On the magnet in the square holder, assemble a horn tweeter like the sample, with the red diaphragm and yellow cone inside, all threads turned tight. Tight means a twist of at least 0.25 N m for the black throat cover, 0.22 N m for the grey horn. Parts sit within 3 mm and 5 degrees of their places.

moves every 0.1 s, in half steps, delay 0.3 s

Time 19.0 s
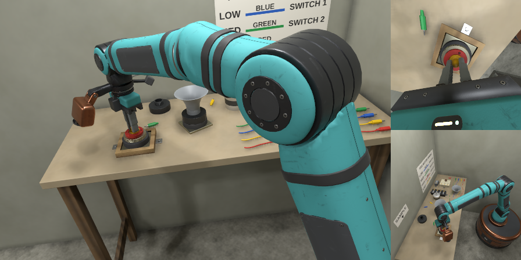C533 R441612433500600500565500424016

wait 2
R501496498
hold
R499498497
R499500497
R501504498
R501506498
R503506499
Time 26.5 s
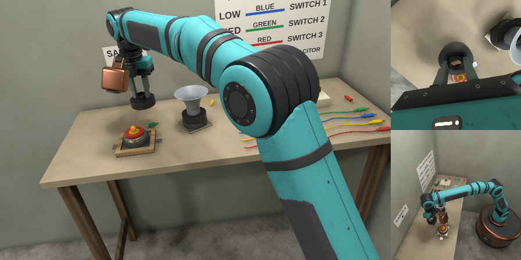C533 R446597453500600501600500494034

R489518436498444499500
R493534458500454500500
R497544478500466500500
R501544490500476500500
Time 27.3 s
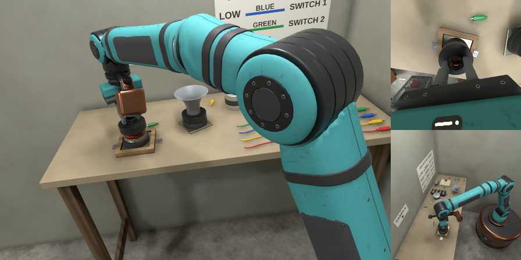C533 R441605433500600500587500549034

hold
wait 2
R501500498
R501502498
R503506499
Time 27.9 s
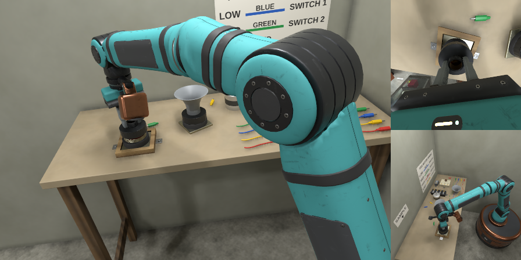C533 R441607433500600500587500550034

R503506499
R503508499
R503508499
R503508499
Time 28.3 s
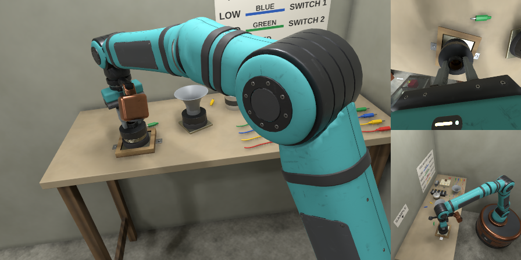C533 R441608433500600500587500550034

R503506499
hold
hold
hold
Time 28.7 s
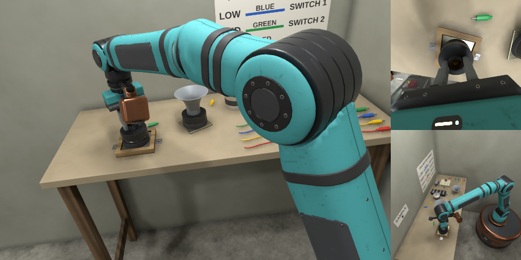C533 R441610433500600500587500550034

R503498499500546500500
R503498499500592500500
R503498499500630500500
R503498499500640500500
R503498499500642500500
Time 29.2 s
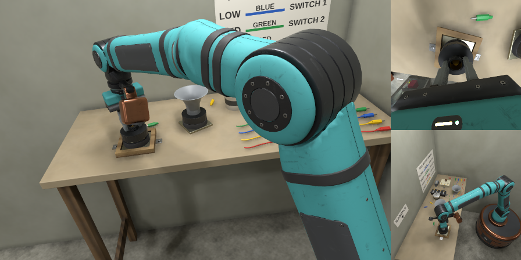C533 R441610433500600500589500546034

R503498499500642500500
R501498498500640500500
R501498498500640500500
R501498498500642500500
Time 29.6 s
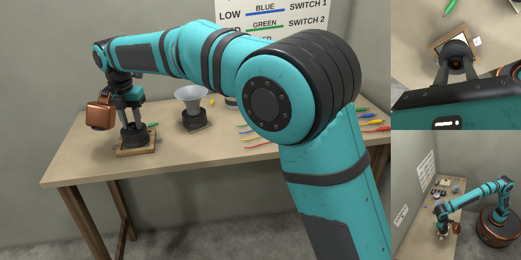C533 R441610433500600500595500469034

R501498498500642500500
R501498498500642500500
R501498498500642500500
R501498498502642501500
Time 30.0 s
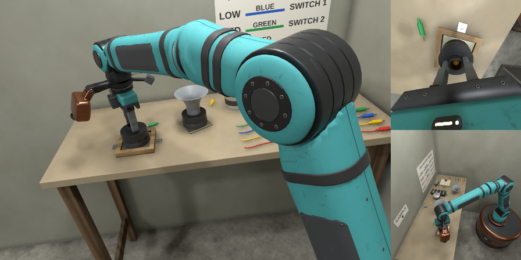C533 R441610433500600500542500409034

R503498499502642501500
R502498501500642500500
R502498501500642500500
R502498501500640500500
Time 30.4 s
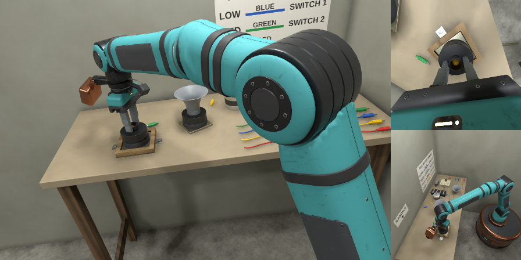C533 R441610433500600500451500413034

R503498499500640500500
R503498499500642500500
R503498499501642498500
R503498499501642498500
